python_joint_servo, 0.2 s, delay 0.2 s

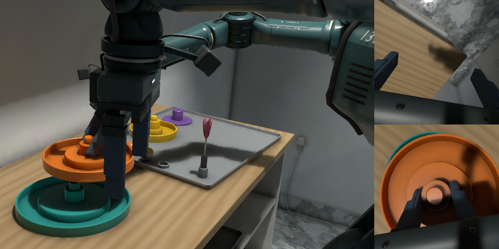R joints 90 15 -102 67 -95 50 21, 635 -7 127, 40 29 -87, 59 -81 0, 39. L joints -35 125 35 94 117 -83 22, 454 380 276, 0 0 -100, 0 100 0, 110. Torso joints 352. Base. Camera 332 883 511, 10 -94 -33, -99 -13 7
right.servo_j([1.575, 0.256, -1.786, 1.177, -1.667, 0.879, 0.366])
right.gripper.move(0.039)
left.servo_j([-0.614, 2.175, 0.611, 1.636, 2.048, -1.454, 0.393])
left.gripper.move(0.110)
torso.move(0.352)
base.move(0.000, 0.000, 0.000)

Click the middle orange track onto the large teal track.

right.servo_j([1.527, 0.090, -1.761, 0.943, -1.637, 0.878, 0.287])
right.gripper.move(0.029)
left.servo_j([-0.613, 2.174, 0.611, 1.637, 2.048, -1.454, 0.392])
